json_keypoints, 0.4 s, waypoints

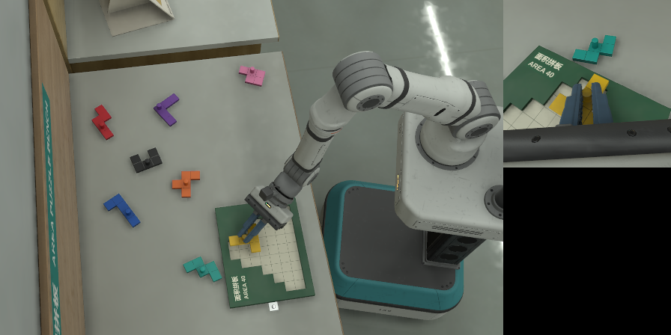R 536 295 65, 50 63 -60, 79 -62 0, 11. Base. Camera 540 852 1676, 0 -42 -91, -99 -13 6
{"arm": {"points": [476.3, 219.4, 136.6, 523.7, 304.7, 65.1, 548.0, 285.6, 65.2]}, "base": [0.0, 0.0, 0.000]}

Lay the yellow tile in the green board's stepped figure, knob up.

{"arm": {"points": [476.2, 220.8, 128.2, 525.2, 305.0, 56.7, 546.6, 288.2, 56.8]}, "base": [0.1, 0.0, 0.000]}
